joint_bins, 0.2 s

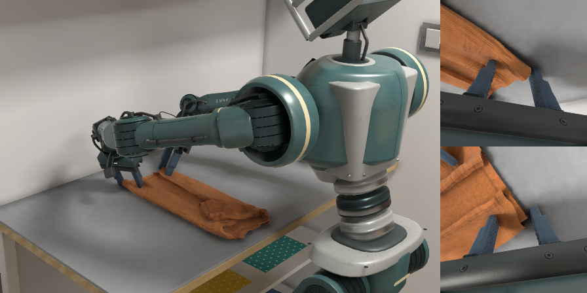R joints 73 -6 -86 16 -76 63 -57, 628 11 797, 7 44 -90, 95 -31 -8, 49. L joints 73 25 -92 50 108 -57 -48, 618 149 798, 12 -43 -89, 90 43 -9, 51. Torso joints 380. Base. Camera -683 1073 1545, 66 -65 -37, -69 -72 4

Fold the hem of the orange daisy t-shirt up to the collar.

128 142 124 159 124 123 145 82 128 131 127 135 126 130 132 84 128 128 128 128
